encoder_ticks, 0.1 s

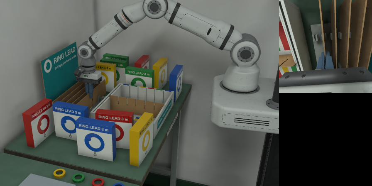R joints -1 60 70 0 50 -82, 733 15 73, 0 0 -100, 99 -12 0, 2. Torso joints 579. Base. Camera 192 1380 772, 19 -88 -43, -98 -22 1
2033,2736,2842,2049,2615,1114,2,579,0,0,2048

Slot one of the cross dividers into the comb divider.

2033,2698,2851,2048,2644,1115,0,579,0,0,2048
